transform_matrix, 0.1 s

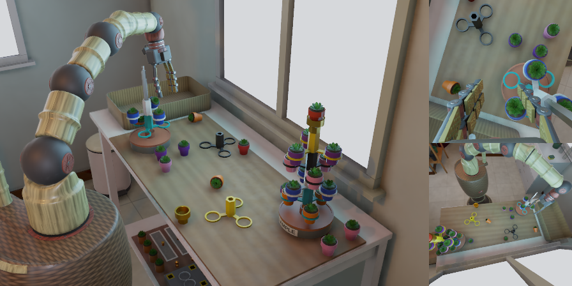R 766 283 237, -2 -20 -98, -100 4 1, 63. Base. Camera -475 -963 992, 68 54 -50, 62 -79 -2
matrix: -0.036 -0.999 -0.017 0.766 -0.980 0.038 -0.196 0.283 0.197 0.009 -0.980 0.237; gripper: 0.063
base: 0.000 0.000 0.000

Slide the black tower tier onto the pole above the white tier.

matrix: 0.205 -0.978 0.046 0.786 -0.946 -0.210 -0.248 0.241 0.252 0.008 -0.968 0.243; gripper: 0.054
